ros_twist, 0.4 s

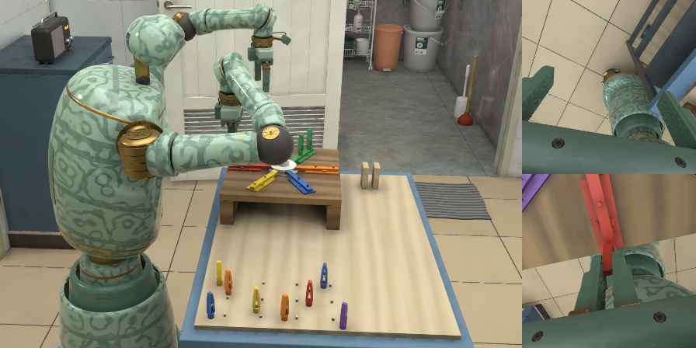R 363 -79 173, 0 0 -100, -30 -95 0, 9. L 526 298 216, -1 0 -100, 0 -100 0, 110. Base. Camera 98 -1628 864, 19 87 -44, 98 -21 1

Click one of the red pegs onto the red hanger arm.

right_twist: {linear: {x: 0.001, y: -0.001, z: -0.044}, angular: {x: 0.00, y: 0.00, z: 0.00}}
right_gripper: {position: 0.000}
left_twist: {linear: {x: 0.000, y: 0.000, z: 0.000}, angular: {x: 0.00, y: 0.00, z: 0.00}}
left_gripper: {position: 0.110}
cmd_vel: {linear: {x: 0.000, y: 0.000}, angular: {z: 0.000}}
